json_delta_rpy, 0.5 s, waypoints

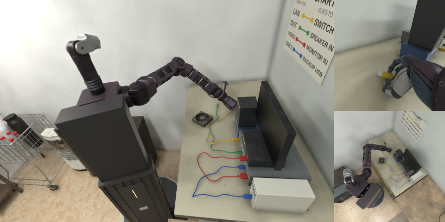R 137 -721 904, 12 -60 -79, -98 -19 0, 4, tips 14 26 90, 18 49 92, 6 37 56, -8 33 50, -18 33 45. Base. Camera -642 -239 1632, 79 -4 -62, -19 -97 -18

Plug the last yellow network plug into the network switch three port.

{"arm": {"position": {"x": -0.4, "y": -0.2, "z": 7.6}, "rotation": {"roll": -0.1, "pitch": 0.0, "yaw": 0.0}, "grip": 0.00, "thumb": {"thumb_x": 1.1, "thumb_y": 5.9, "thumb_z": -1.9}, "index": {"index_x": -1.6, "index_y": -6.2, "index_z": -3.1}, "middle": {"middle_x": 0.0, "middle_y": 1.0, "middle_z": -3.0}, "ring": {"ring_x": 0.0, "ring_y": 1.0, "ring_z": -2.8}, "little": {"little_x": 0.0, "little_y": 1.0, "little_z": -2.0}}, "base": {"forward": 0.0, "left": 0.1, "turn_left": 0.0}}
